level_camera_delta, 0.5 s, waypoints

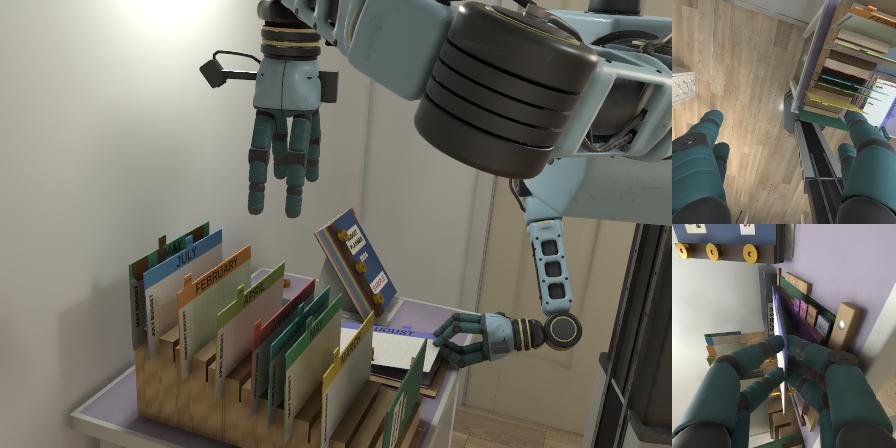R 234 619 1118, -96 23 15, 23 97 -5, 0, tips 19 -6 129, 19 6 130, -19 6 130, -19 -5 130. L -41 202 686, 0 100 0, 11 0 99, 112, tips 19 66 131, 19 -66 131, -19 -66 131, -19 66 131. Base. Camera 663, 2 33 94, 100 -6 0

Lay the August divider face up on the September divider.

R500500500499500495500t500509496i500483491m500482490r500517490 L500500500 B500500500
